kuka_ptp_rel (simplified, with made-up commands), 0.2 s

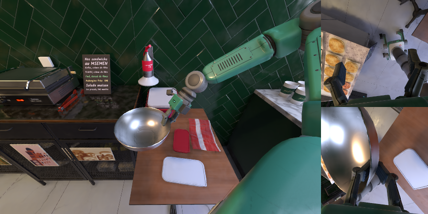R joints 150 56 10 125 -34 -29 23, 409 -291 1063, 14 59 -80, -17 -78 -60, 3. L joints 152 33 35 107 -45 -70 41, 456 277 1216, 0 0 -100, 0 -100 0, 116. Torso joints 410. Base. Head -36 36. Camera 114 -53 1429, 65 -47 -59, -59 -81 0

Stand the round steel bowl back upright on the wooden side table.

R: PTP_REL {A1 2.41, A2 3.83, A3 -6.49, A4 -1.88, A5 -0.66, A6 0.42, A7 -2.77}
R: GRIP(0.0)
L: PTP_REL {A1 -0.05, A2 -0.03, A3 0.02, A4 -0.13, A5 0.04, A6 -0.07, A7 -0.06}
